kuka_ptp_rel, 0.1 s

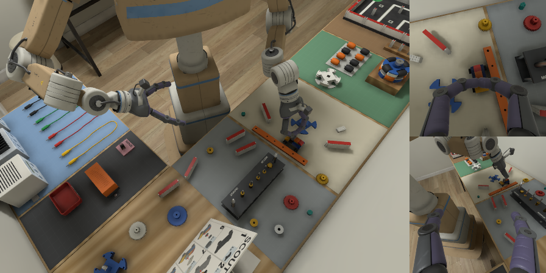R joints 38 45 -42 106 -72 16 136, 304 -117 240, -15 82 -55, 98 8 -15, 126, tips 0 -74 146, 0 74 147. L joints 6 11 -30 95 36 -72 104, 432 271 60, 47 17 -87, 33 -94 0, 0, tips 0 7 129, 0 -4 129. Torso joints 635. Base. Camera 830 -109 865, -52 7 -85, 26 96 -8

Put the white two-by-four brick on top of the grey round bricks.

L: PTP_REL {A1 -2.42, A2 -1.89, A3 8.39, A4 1.73, A5 -6.82, A6 0.79, A7 -3.02}
L: GRIP(35.7)
L: SET_thumb({thumb_x 0.0, thumb_y 8.4, thumb_z 0.8})
L: SET_index({index_x 0.0, index_y -8.5, index_z 1.5})
